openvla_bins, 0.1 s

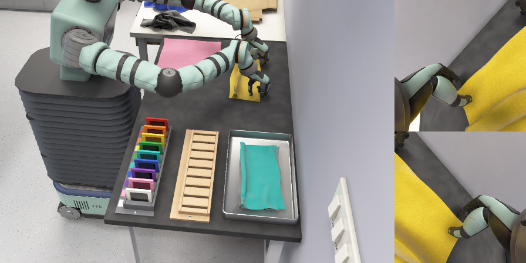R 222 -138 1518, -8 71 70, 99 12 -1, 19, tips 13 17 104, 13 62 106, 5 36 63. L 244 -275 1659, -7 71 70, -99 -12 2, 19, tips 13 -17 104, 13 -61 106, 5 -37 62. Base. Camera 973, 0 -72 -70

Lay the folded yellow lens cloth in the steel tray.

128 128 128 128 128 128 35 128 128 128 128 128 128 128 128 128 128 128 128 128 128 128 35 128 128 128 128 128 128 128 128 128 128 128 128
